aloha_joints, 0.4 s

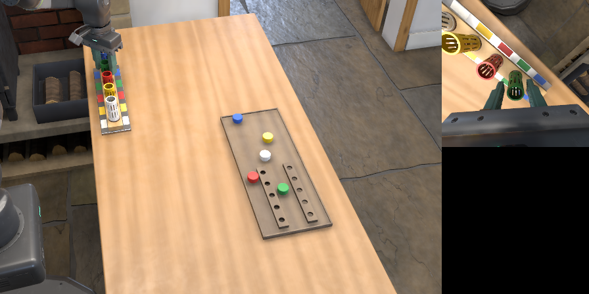R joints -58 43 75 0 61 14, 410 432 73, 0 0 -100, -69 72 0, 41. Torso joints 448. Base. Camera 359 -895 1040, 20 68 -71, 96 -28 0
[-1.007, 0.758, 1.316, 0.002, 1.066, 0.246, 0.38, 0.448, 0.000, 0.000, 0.000]

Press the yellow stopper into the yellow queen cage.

[-1.004, 0.726, 1.298, 0.002, 1.116, 0.244, 0.38, 0.448, 0.000, 0.000, 0.000]
